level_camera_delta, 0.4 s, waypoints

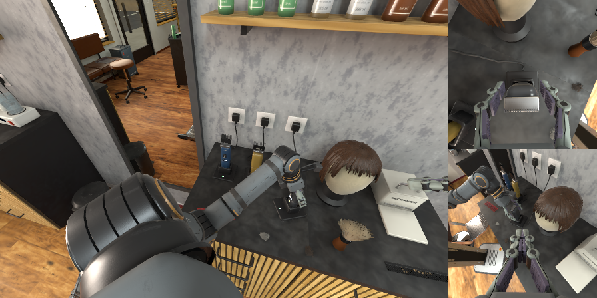R 471 375 281, -54 66 52, 79 19 59, 0. L 276 610 410, 41 91 7, 17 1 -99, 69. Camera 710, 0 68 74, 100 0 0

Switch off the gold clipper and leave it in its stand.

R500500500500500500501 L493482498500500500500
